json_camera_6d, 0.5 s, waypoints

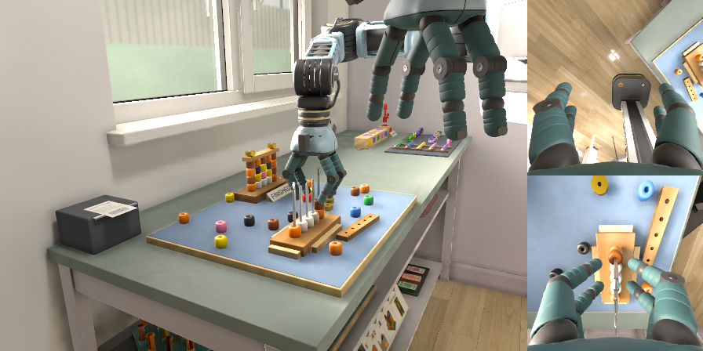R 99 33 793, 3 97 26, 85 11 -52, 33, tips 19 -25 131, 19 25 131, -19 24 131, -19 -25 131. L 155 -59 385, 4 96 26, -23 -24 94, 112, tips 19 66 131, 19 -66 131, -19 -66 131, -19 66 131. Base. Camera 337, -4 -97 -26
{"right": {"position": [0.099, 0.033, 0.793], "rotation": [0.528, -0.234, 0.817, 0.849, 0.108, -0.518], "gripper": 0.033, "thumb": [0.019, -0.025, 0.131], "index": [0.019, 0.025, 0.131], "middle": [-0.019, 0.024, 0.131], "ring": [-0.019, -0.025, 0.131]}, "left": {"position": [0.155, -0.059, 0.385], "rotation": [-0.972, 0.096, -0.213, -0.230, -0.244, 0.942], "gripper": 0.112, "thumb": [0.019, 0.066, 0.131], "index": [0.019, -0.066, 0.131], "middle": [-0.019, -0.066, 0.131], "ring": [-0.019, 0.066, 0.131]}, "base": [0.000, 0.000, 0.000]}

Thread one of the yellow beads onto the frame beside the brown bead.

{"right": {"position": [0.030, -0.011, 0.752], "rotation": [0.534, -0.136, 0.834, 0.845, 0.113, -0.523], "gripper": 0.033, "thumb": [0.019, -0.025, 0.131], "index": [0.019, 0.025, 0.131], "middle": [-0.019, 0.025, 0.131], "ring": [-0.019, -0.025, 0.131]}, "left": {"position": [0.155, -0.059, 0.385], "rotation": [-0.972, 0.095, -0.213, -0.230, -0.244, 0.942], "gripper": 0.112, "thumb": [0.019, 0.066, 0.131], "index": [0.019, -0.066, 0.131], "middle": [-0.019, -0.066, 0.131], "ring": [-0.019, 0.066, 0.131]}, "base": [0.000, 0.000, 0.000]}
